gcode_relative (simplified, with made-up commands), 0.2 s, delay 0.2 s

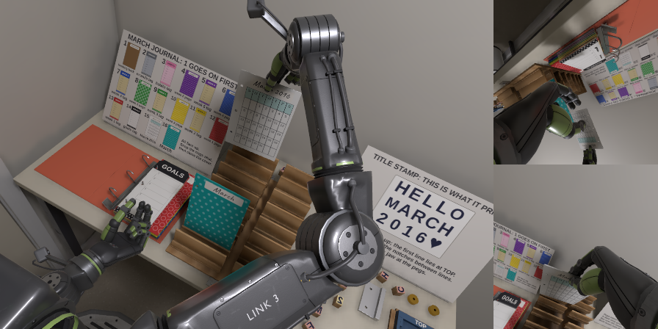R 625 -173 409, 2 27 -96, 100 -1 1, 0, tips 15 41 124, 24 51 126, 8 52 124, -9 41 58, -21 41 52. L 351 -20 156, 86 1 52, -50 27 82, 31, tips 15 -24 124, 24 -70 125, 6 -70 125, -10 -40 66, -21 -39 60. Base. Camera 62 -296 824, 62 13 -77, 42 -89 19

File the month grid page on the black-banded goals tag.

T1 G91 G1 X-27.8 Y30.7 Z11.0 A1.9 B5.7 C0.3 S0.0
T2 G91 G1 X1.5 Y-2.2 Z10.1 A4.5 B-6.4 C1.1 S31.0
